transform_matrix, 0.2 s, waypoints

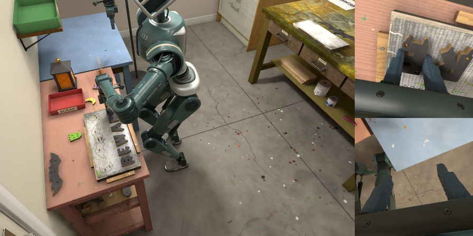R 285 -389 228, 0 0 -100, -1 -100 0, 70. L 348 190 37, 1 0 -100, -18 98 0, 29. Base. Camera 190 1178 1027, -14 -65 -74, -98 20 1
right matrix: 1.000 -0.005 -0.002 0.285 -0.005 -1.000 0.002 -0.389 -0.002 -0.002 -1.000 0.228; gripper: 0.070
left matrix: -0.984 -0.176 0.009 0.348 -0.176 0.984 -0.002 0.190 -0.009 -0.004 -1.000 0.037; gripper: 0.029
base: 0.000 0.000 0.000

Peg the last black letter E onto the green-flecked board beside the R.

right matrix: 1.000 -0.005 -0.003 0.285 -0.005 -1.000 0.002 -0.389 -0.003 -0.002 -1.000 0.227
left matrix: -0.984 -0.176 0.007 0.348 -0.177 0.984 -0.007 0.190 -0.005 -0.008 -1.000 0.033; gripper: 0.039
